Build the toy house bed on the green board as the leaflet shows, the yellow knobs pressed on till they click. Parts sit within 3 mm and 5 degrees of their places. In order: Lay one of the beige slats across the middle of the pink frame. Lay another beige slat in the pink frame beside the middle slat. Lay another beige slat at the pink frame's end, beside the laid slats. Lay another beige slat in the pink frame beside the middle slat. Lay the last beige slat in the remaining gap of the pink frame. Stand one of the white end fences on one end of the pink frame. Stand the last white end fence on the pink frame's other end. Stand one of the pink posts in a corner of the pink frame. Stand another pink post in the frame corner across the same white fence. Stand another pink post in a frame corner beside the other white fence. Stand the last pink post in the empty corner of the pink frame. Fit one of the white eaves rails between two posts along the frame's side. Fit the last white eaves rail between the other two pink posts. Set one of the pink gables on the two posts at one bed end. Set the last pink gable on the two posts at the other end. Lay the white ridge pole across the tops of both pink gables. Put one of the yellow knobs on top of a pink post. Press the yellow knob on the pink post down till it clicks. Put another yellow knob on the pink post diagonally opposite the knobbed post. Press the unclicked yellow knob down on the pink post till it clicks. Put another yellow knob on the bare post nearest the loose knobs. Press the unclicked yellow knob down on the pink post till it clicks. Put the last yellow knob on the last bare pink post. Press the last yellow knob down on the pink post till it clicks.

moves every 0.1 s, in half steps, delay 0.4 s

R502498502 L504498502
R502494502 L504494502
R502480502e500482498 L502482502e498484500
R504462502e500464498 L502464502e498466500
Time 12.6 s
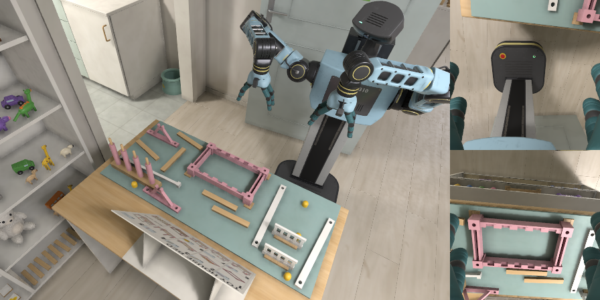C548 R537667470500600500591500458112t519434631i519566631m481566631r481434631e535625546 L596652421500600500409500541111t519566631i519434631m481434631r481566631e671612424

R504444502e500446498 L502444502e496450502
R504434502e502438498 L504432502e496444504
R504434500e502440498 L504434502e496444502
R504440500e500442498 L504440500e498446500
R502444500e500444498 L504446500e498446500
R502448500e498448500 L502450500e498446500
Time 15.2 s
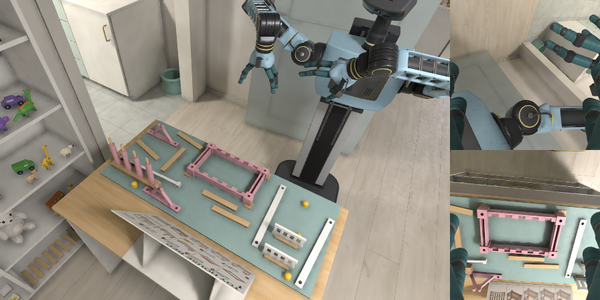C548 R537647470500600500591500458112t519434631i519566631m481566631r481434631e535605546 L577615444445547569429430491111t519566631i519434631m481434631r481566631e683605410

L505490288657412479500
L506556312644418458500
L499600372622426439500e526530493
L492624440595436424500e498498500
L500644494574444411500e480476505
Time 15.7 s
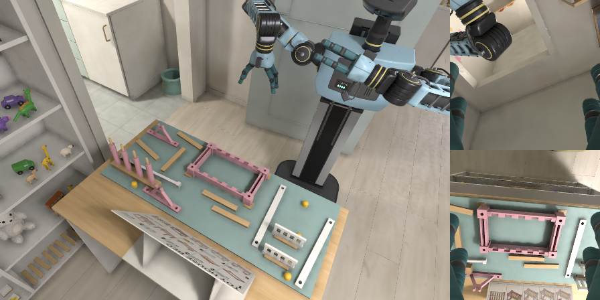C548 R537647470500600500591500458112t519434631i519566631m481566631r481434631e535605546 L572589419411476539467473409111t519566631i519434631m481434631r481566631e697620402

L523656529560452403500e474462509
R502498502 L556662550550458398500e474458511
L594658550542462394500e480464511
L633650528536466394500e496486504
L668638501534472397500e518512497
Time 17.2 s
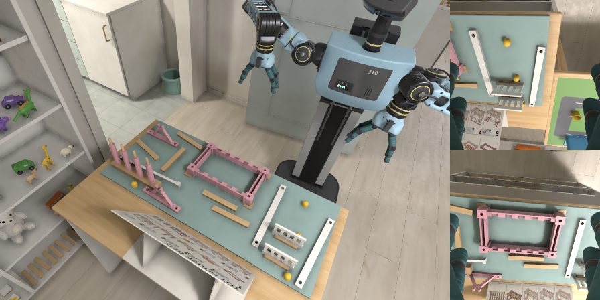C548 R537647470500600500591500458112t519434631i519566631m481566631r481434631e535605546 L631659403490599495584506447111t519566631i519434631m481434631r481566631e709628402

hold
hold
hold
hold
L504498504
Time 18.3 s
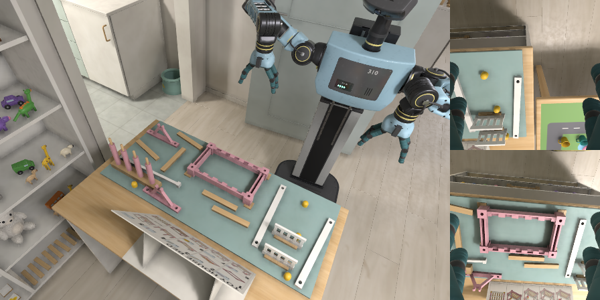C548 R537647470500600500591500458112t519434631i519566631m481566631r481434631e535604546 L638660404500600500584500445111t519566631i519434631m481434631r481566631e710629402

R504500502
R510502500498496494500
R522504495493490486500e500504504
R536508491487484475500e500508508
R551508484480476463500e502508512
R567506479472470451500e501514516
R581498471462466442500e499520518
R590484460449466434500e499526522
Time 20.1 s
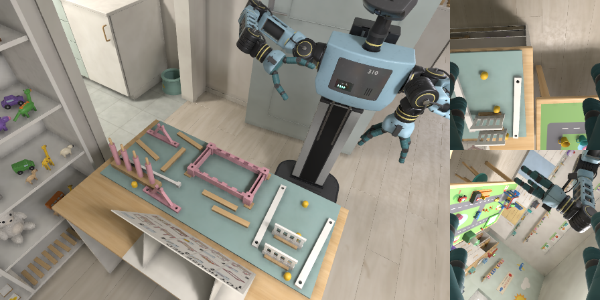C548 R564624445576518438549421537112t519434631i519566631m481566631r481434631e534618555 L638660404500600500584500445111t519566631i519434631m481434631r481566631e710629402

R351628442528590455500e490556500
R396692452560572461500e486558493
R458732462589542474500e481558479 Le500498498
R519726471604508494500e470548461
R555678478605478518500e466532443
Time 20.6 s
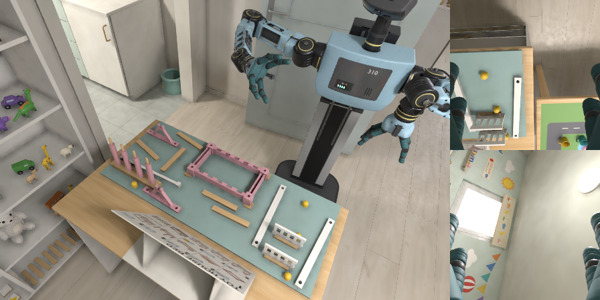C548 R533623429522477405539413530112t519434631i519566631m481566631r481434631e532630557 L638660404500600500584500445111t519566631i519434631m481434631r481566631e710629402

R553608484594460540500
R532542489580454555500
R504494494571458563500
R484464503565466563500e470478407
R473450513561472562500e476470409
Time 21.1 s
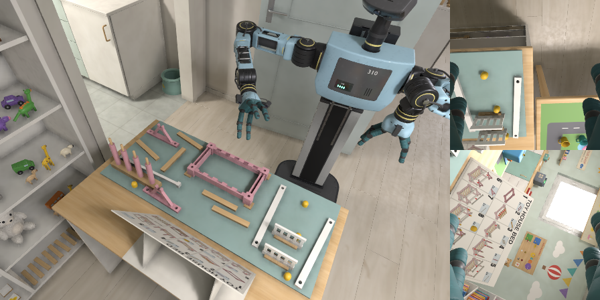C548 R532664422511539408542415469112t519434631i519566631m481566631r481434631e527638549 L638660404500600500584500445111t519566631i519434631m481434631r481566631e710629402

R467448529558476554500e483464419
R470460545560478546500
R475476563562478535500
R481492575563476525500
R487504583563474515500
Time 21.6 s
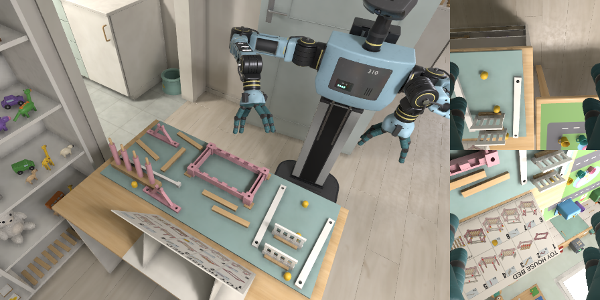C548 R529660423506579439580460456112t519434631i519566631m481566631r481434631e521635531 L638660404500600500584500445111t519566631i519434631m481434631r481566631e711629402

R492512584560474507500e499482478
R495514578554476502500e501480484
R497510566544480498500
R500506552534484499500
R499502534522490499500
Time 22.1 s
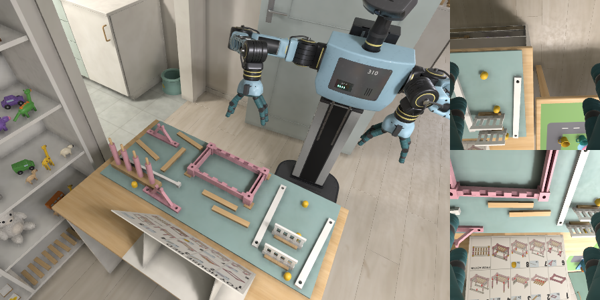C548 R525659441498598481593495464112t519434631i519566631m481566631r481434631e520630524 L638660404500600500584500445111t519566631i519434631m481434631r481566631e711629402

hold
hold
hold
hold
hold
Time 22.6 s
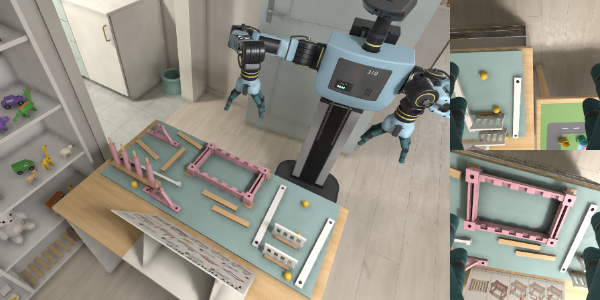C548 R524660449500600499596500473112t519434631i519566631m481566631r481434631e520628523 L638660404500600500584500445111t519566631i519434631m481434631r481566631e710629402

hold
R504498502
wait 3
B501498499
B505492494
B511482487
B517472481
R490506502 B521464475
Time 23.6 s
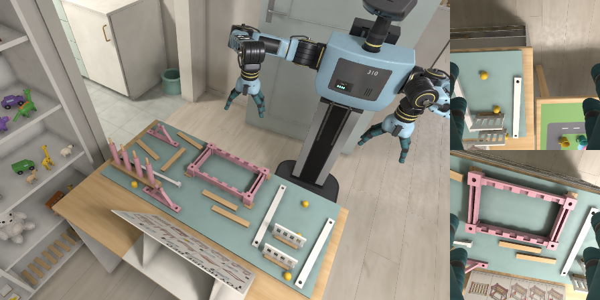C548 R524660450500600500596500473112t519434631i519566631m481566631r481434631e520628523 L638660404500600500584500445111t519566631i519434631m481434631r481566631e710629402

B525456469
B529450465
B532445462
B533442460
B534440458
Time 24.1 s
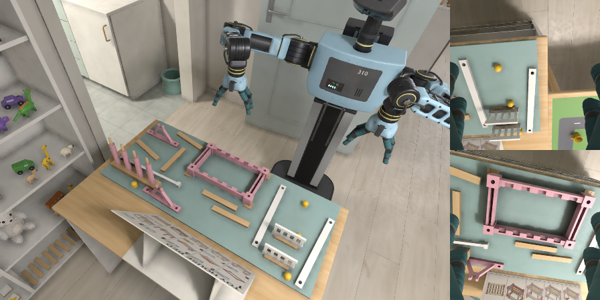C548 R503661457500600500594500465112t519434631i519566631m481566631r481434631e504628531 L612661404500600500579500439111t519566631i519434631m481434631r481566631e684629396

B534440458
B533441459
B531445462
B528450466
B525457470
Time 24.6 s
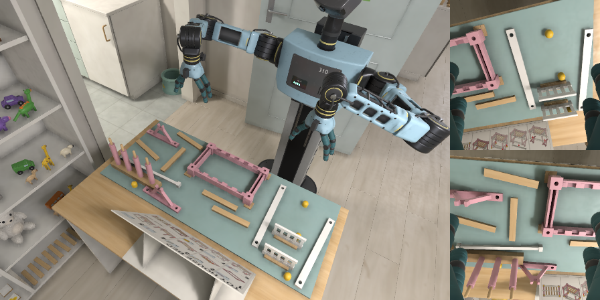C548 R466661475500600500588500453112t519434631i519566631m481566631r481434631e474628550 L567660407500600500571500429111t519566631i519434631m481434631r481566631e632629390

B521465475
B516474481
B510483488
B505492495
hold
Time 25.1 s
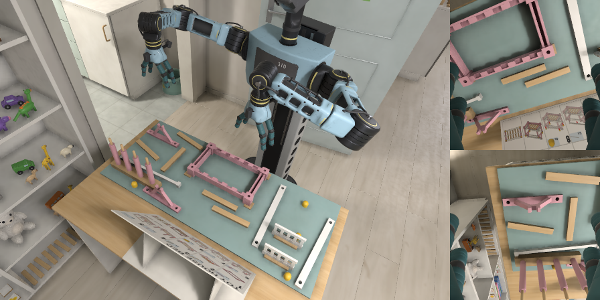C548 R430661499500600500581500442112t519434631i519566631m481566631r481434631e452628569 L522660418501600500560499420111t519566631i519434631m481434631r481566631e590629391

hold
hold
hold
hold
hold
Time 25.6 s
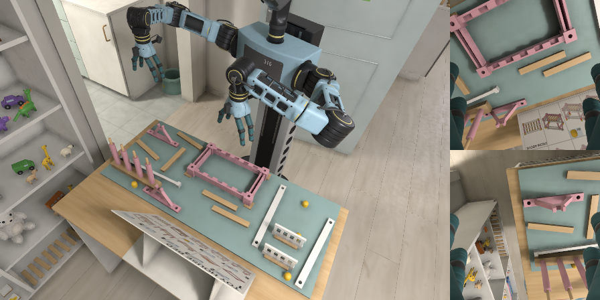C548 R426660503500600500580500440112t519434631i519566631m481566631r481434631e448628572 L515660420500600500559500419111t519566631i519434631m481434631r481566631e582629392

hold
hold
R514504493500488500500t500511500i500489500m500489500r500511500 L515498483e518490499
R523514487500474500500t500512500i500488500m500488500r500512500 L529498467e542490496
R539536480500456500500t500511500i500489500m500489500r500511500 L542496448e560490495
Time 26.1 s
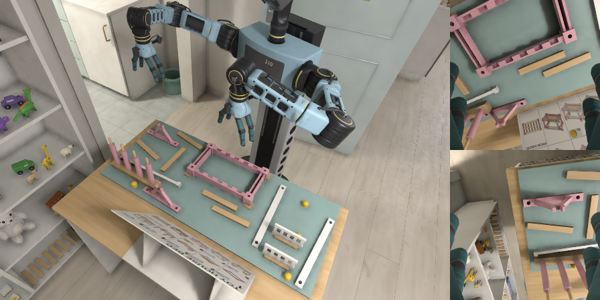C548 R425661503500600500580500440112t519434631i519566631m481566631r481434631e448628572 L515660420500600500559500419111t519566631i519434631m481434631r481566631e582629392

R551560474500442500500t500511499i500490499m500490499r500510499 L555494436
R563586467500430500500t500511500i500489500m500489500r500511500 L571494415
R570604461500420500500t500511500i500489500m500489500r500511500 L586492394
R576614459500414500500t500512500i500488500m500488500r500512500 L599492378
R578618457500410500500t500512500i500489500m500489500r500511500 L605492372
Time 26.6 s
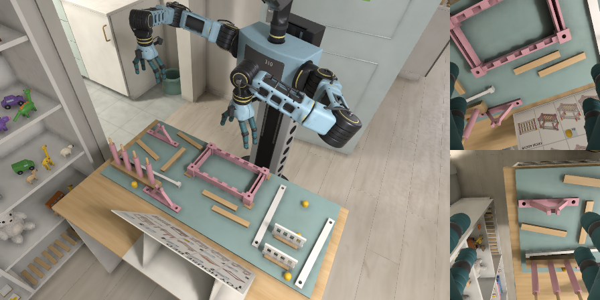C548 R429664501500600500589500454092t519446631i519555631m481555631r481445631e447629572 L519660415500600500559500419111t519566631i519434631m481434631r481566631e590628392

R578618457500408500500t500512500i500489500m500489500r500511500 L599492380
R578618459498408498500t500512500i500488500m500488500r500512500e482522457 L589494390
R576618459498410498500t500510500i500488500m500488500r500512500e482518443 L572504411
R574618461498412498500t500505500i500490500m500490500r500510500e481524437 L557516432e541506514
R569616463498420500500t500503500i500494500m500494500r500505500e481528433 L536516460
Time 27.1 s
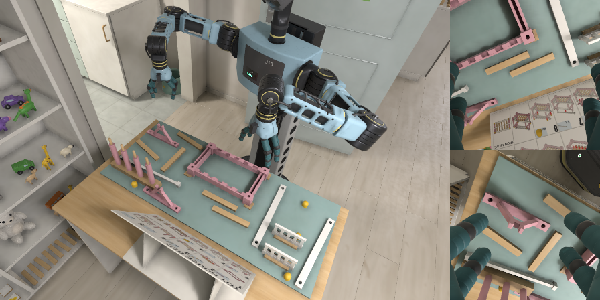C548 R443686493499600501600501510059t519464631i519539631m481539631r481461631e445634568 L537659392499600501558501419111t519566631i519434631m481434631r481566631e611632394

R559614470498432500500t500504499i500495499m500495499r500505499 L519510481
R541604480498452500500t500510498i500488497m500488497r500512497
R524590491498472500500t500501500i500499500m500499500r500502500
R510560498
R504532500498496500500t500495501
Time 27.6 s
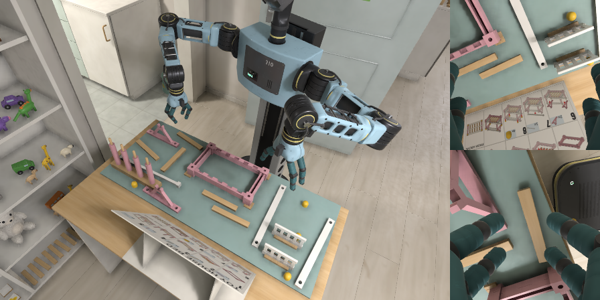C548 R458710484500600501575500566035t519475631i519526631m481526631r481474631e441639555 L550660377500600500559501419111t519566631i519434631m481434631r481566631e619633396

hold
hold
Rr500499500
hold
hold
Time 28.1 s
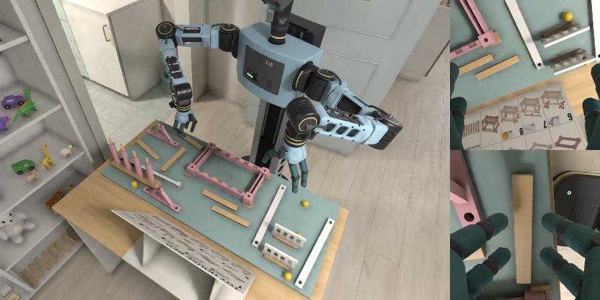C548 R462725482500600501563500578030t519477631i519523631m481523631r481477631e441644550 L550661376500600500559500419111t519566631i519434631m481434631r481566631e619633396

R500498502
R498498504 L498498504
hold
L498498504
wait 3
R498520502
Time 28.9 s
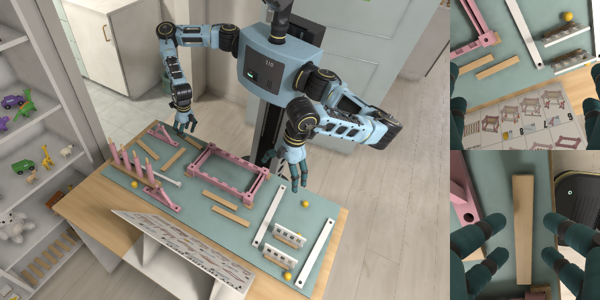C548 R462725482500600500563500577032t519476631i519524631m481524631r481476631e441644551 L550661376500600500559500419111t519566631i519434631m481434631r481566631e619633396

R494542502
R496550502
R498546502
R500532502
R500520502498500500500
hold
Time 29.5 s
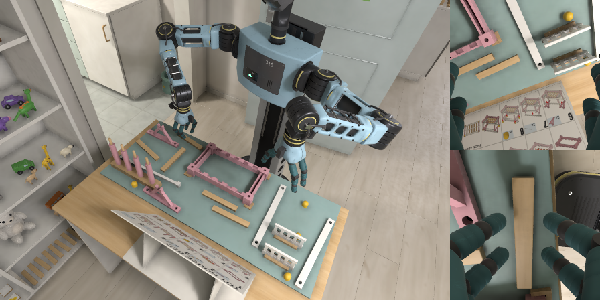C548 R461729482500600500563500577032t519476631i519524631m481524631r481476631e441646550 L550660376500600500559500419111t519566631i519434631m481434631r481566631e619633396

hold
hold
Rt500505500i500495500m500495500r500505500
hold
Rt500505500i500494500m500494500r500505500
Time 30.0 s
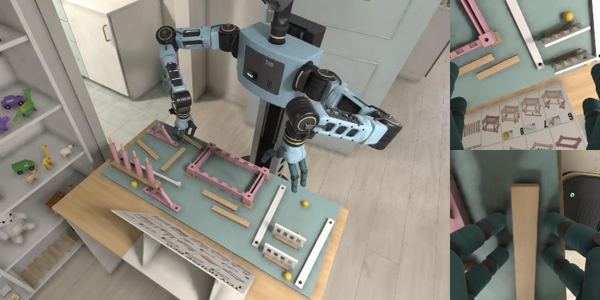C548 R461734482500600500563500577032t519476631i519524631m481524631r481476631e441647549 L550660376500600500559500419111t519566631i519434631m481434631r481566631e619633396

R500502502t500505500i500494500m500494500r500505500
Rt500502500i500496500m500497500r500503500
Rt500509496i500484494m500485494r500515494
Rt500520490i500467483m500469483r500531483
Rt500526486i500460474m500460474r500539475
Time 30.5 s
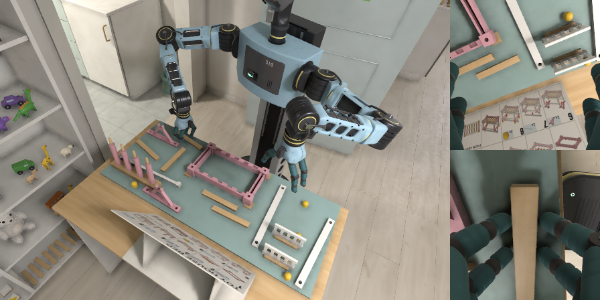C548 R461734482500600500563500577023t519482631i519520632m481518631r481481631e441647549 L550660376500600500559500419111t519566631i519434631m481434631r481566631e619633396

R500496500t500523488i500463477m500463476r500537477
R502472500t500523488i500463476m500462475
R506442498500504500500r500536476
R519418487500514500500i500462476r500537476
R541410470500528500500e495466474
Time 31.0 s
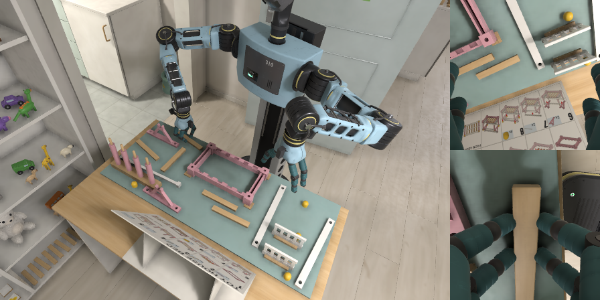C548 R461734482500600500563500577015t519485629i519517630m481516631r481485630e441647549 L550661376500600500559500419111t519566631i519434631m481434631r481566631e619633396

R570430443500550498500
R595456420500568498500
R614478407502582498500
R622486401500586498500
R626486399500590498500e538516352
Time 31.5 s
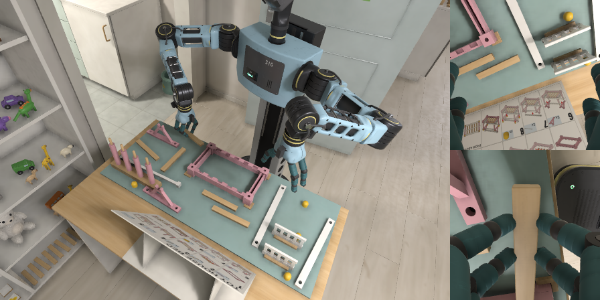C548 R466720478500600499573501568015t519485629i519517630m481516631r481485630e440643546 L550660377500600500559500419111t519566631i519434631m481434631r481566631e619633396

R626486399498590498500
R626486399498590500500
R624488399498590500500
R620494403498588498500
R612502409498582498500
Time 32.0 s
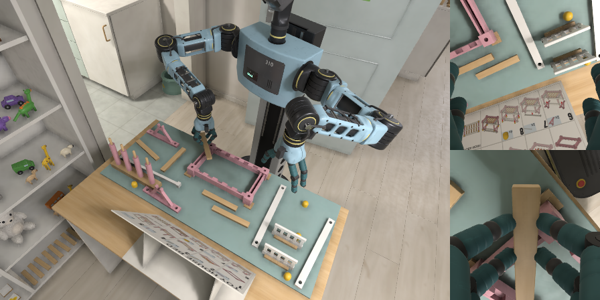C548 R491717458500600501599500514015t519485629i519517630m481516631r481485630e446645517 L550661376500600500559500419111t519566631i519434631m481434631r481566631e619633396

R583526434498562498500e575526427
R552548460496538500500e552524456
R523546483496518500500e527522481
Re510514496
hold
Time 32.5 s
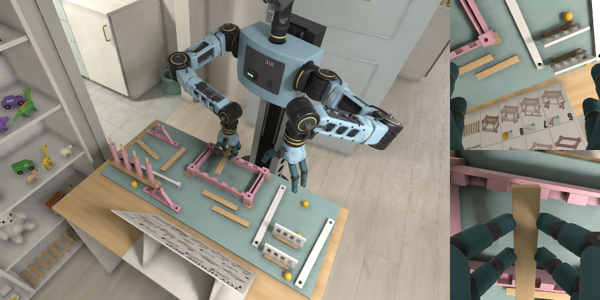C548 R516718437500600502589501454015t519485629i519517630m481516631r481485630e463650494 L550661376500600500559500419111t519566631i519434631m481434631r481566631e619633396

R498502502
hold
hold
R496504502498498500500
R492510502
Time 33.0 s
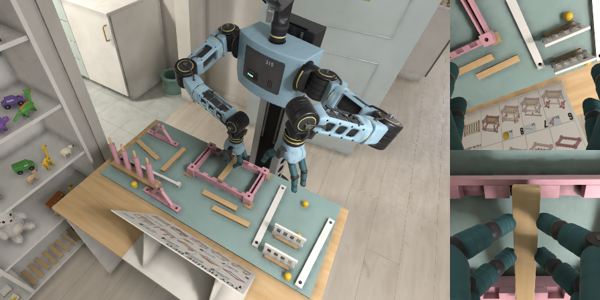C548 R517722436500600500586500450015t519485629i519517630m481516631r481485630e467653491 L550660376500600500559500419111t519566631i519434631m481434631r481566631e619633396

R492514502m500461474
R496514502
R498510500
hold
R500504502
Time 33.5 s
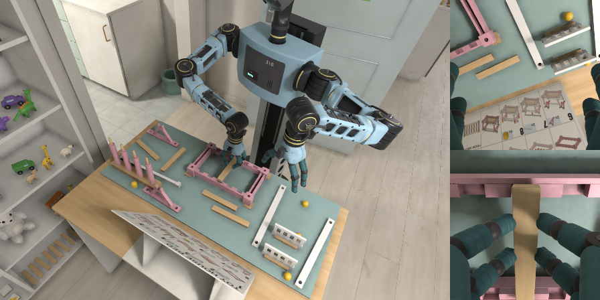C548 R516724436500600499587500451015t519485629i519517630m481516631r481485630e466654492 L550661376500600500559500419111t519566631i519434631m481434631r481566631e619633396

R500504506
R500508504
R500510504
R500508502
hold
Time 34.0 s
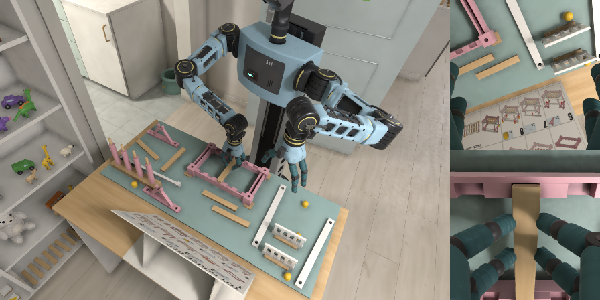C548 R516726435500600499587500451015t519485629i519517630m481516631r481485630e467654492 L550661376500600500559500419111t519566631i519434631m481434631r481566631e619633396

hold
hold
Rt500517492i500470484m500469482r500529484
Rt500506498i500489496m500489496r500511496
Rt500499500i500501500m500501500r500499500
Rt500497500i500503500m500503500r500497500
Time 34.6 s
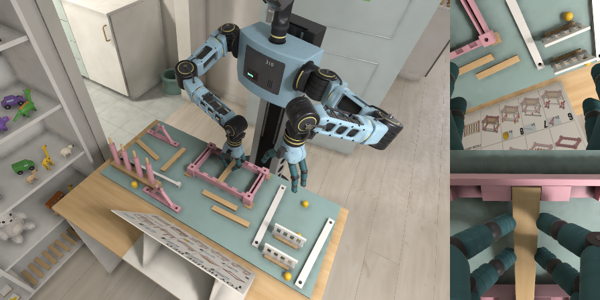C548 R516727436500600499587500451015t519485629i519517630m481516631r481484630e467655492 L550661376500600500559500419111t519566631i519434631m481434631r481566631e619633396

Ri500503500m500503500
R500500502
R498496502r500499500
R494474504t500499500m500502500r500499500
R484450509t500498501i500501500r500498500
R453444518t500497501
R417452527500502498500i500501500m500501500r500498500
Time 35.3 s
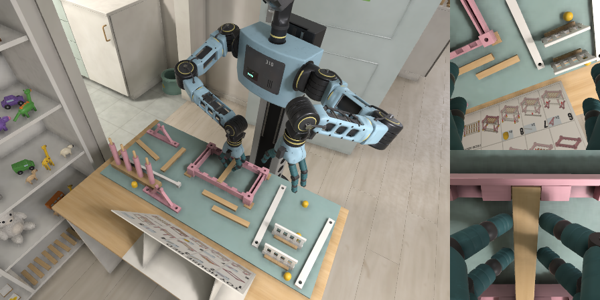C548 R516727435500600499587500451022t519482630i519520631m481520631r481481630e467655492 L550661376500600500559500419111t519566631i519434631m481434631r481566631e619633396

R383470537502504500500t500498501r500498501e431476571
R364484544502506500500e429478583
R354492546502506500500e436480587
R352494548502506500500e442484593
R352494548500506500500e452486590
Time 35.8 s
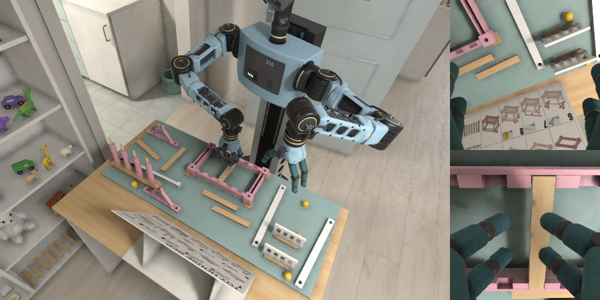C548 R508719438500600499587499450026t519479630i519521631m481521631r481479630e458651499 L550661376500600500559500419111t519566631i519434631m481434631r481566631e619633396

R354496548500506502500e461488584
R360504546500506502500e471492573
R372516541502506502500
R407538532
R445554520
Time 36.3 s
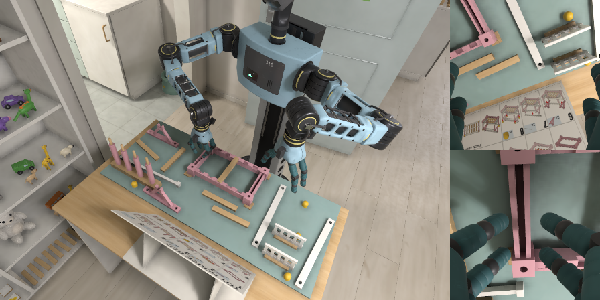C548 R475717448501600499584499446027t519478631i519522631m481522631r481478631e446647518 L550660376500600500559500419111t519566631i519434631m481434631r481566631e619633396

R476548511
hold
hold
hold
hold
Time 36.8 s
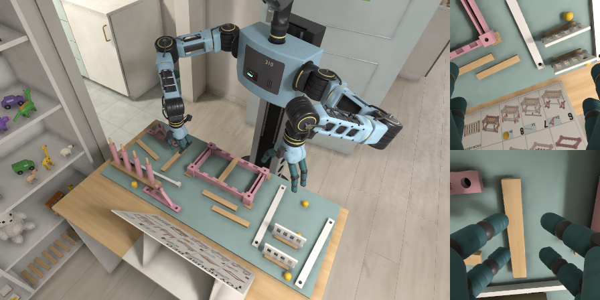C548 R457723453501600500583499444027t519478631i519522631m481522631r481478631e443649526 L550660376500600500559500419111t519566631i519434631m481434631r481566631e619633396

R496520504500496500500t500498500i500503500m500502500r500498500
R494538508498490500500
R494548508i500502500m500502500
R496542506
R498530504
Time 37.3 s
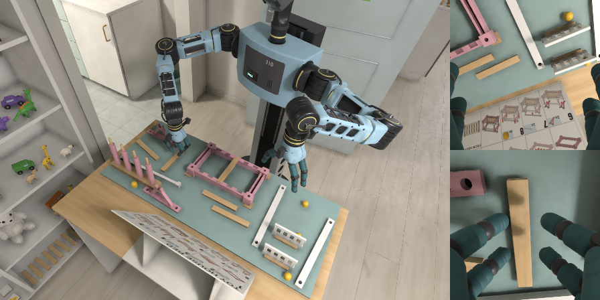C548 R456726453500600500583500444028t519478631i519522631m481522631r481478631e444650526 L550660376500600500559500419111t519566631i519434631m481434631r481566631e619633396

R500518502
hold
hold
R500500502
hold
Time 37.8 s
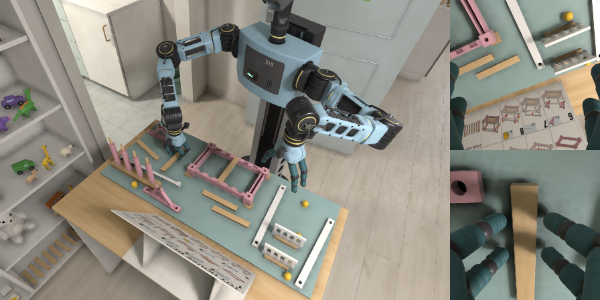C548 R455734454500600500585499448031t519476631i519524631m481524631r481476631e444654526 L550661376500600500559500419111t519566631i519434631m481434631r481566631e619633396

hold
Rt500505500i500495500m500495500r500506500
hold
Rt500505500
Rt500505500i500496500m500495500r500506500
Rt500505500i500496500m500495500
Rt500501500i500499500m500499500r500502499
Rt500512495i500482493m500482493r500519492
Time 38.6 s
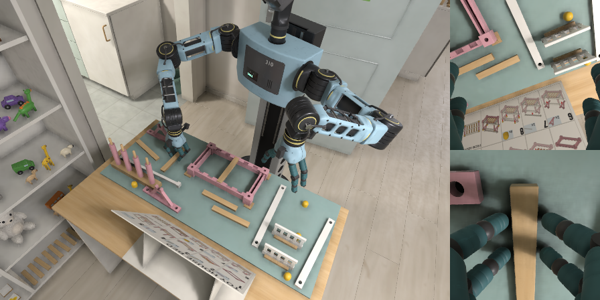C548 R455734454500600499585499448024t519480631i519520631m481520631r481480631e444654526 L550661376500600500559500419111t519566631i519434631m481434631r481566631e619633396

Rt500522489i500468482m500468482r500533481
R504484502t500517492i500475488m500474487r500526487
R510456500t500517492i500473486m500473486r500527486
R532430495t500519491i500470483m500469483r500530483e496468492
R567414485500498500500t500520490i500468482m500468481r500532482
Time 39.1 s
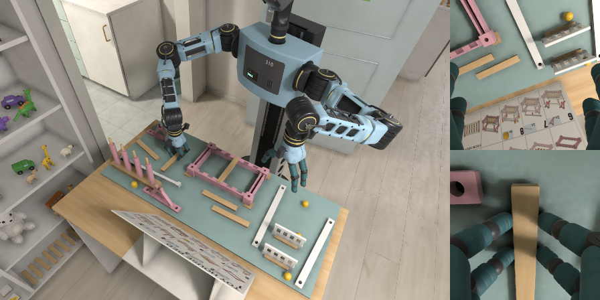C548 R455734454500600499585499448016t519484630i519517630m481517631r481484631e444654526 L550661376500600500559500419111t519566631i519434631m481434631r481566631e619633396

R605418476m500467481
R635438466502498500500
R647460464502498500500t500521490i500467481r500533481
R649476464e540498408
R643488466500498500500
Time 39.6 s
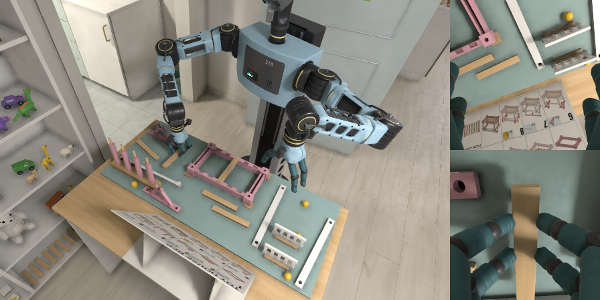C548 R462724452500600499585499448015t519485630i519516630m481516631r481484630e444648524 L550660376500600500559500419111t519566631i519434631m481434631r481566631e619633396

R639498468
R621516473500498498500
R595536478
R562542487
R532530495
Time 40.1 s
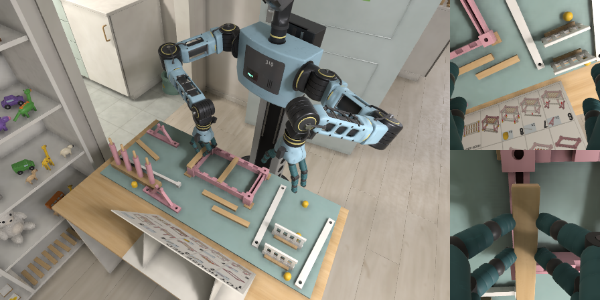C548 R491717445499600500586501449015t519485630i519516630m481516631r481485630e452648506 L550661376500600500559500419111t519566631i519434631m481434631r481566631e619633396

hold
hold
hold
hold
R498502504496498500500
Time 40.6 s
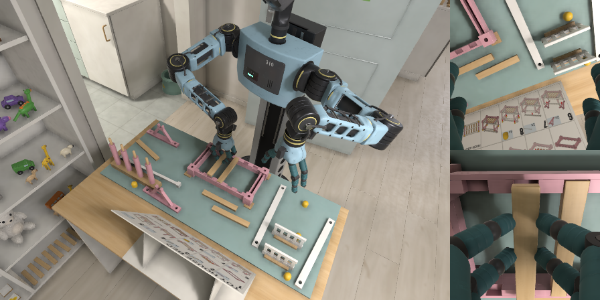C548 R507723441500600501586501450015t519485630i519516630m481516631r481485630e459653498 L550661376500600500559500419111t519566631i519434631m481434631r481566631e619633396

R496506506494498500500
R496512506
R496512506
R498510504
R500506504
R500504502
